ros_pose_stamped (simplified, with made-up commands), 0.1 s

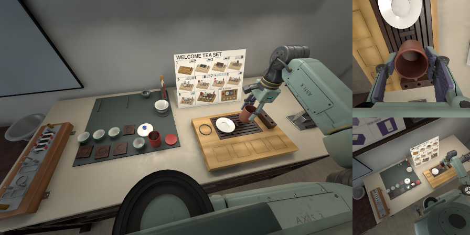R 533 -422 126, 0 1 -100, 98 -21 -1, 55. Base. Head -11 50. Camera 232 -15 531, 63 -12 -77, -19 -98 0
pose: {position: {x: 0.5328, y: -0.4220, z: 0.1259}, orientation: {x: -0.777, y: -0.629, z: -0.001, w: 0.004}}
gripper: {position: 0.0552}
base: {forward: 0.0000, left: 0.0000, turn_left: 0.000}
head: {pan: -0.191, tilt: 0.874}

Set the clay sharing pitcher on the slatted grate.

pose: {position: {x: 0.5293, y: -0.4398, z: 0.1093}, orientation: {x: -0.778, y: -0.629, z: 0.001, w: 0.001}}
gripper: {position: 0.0494}
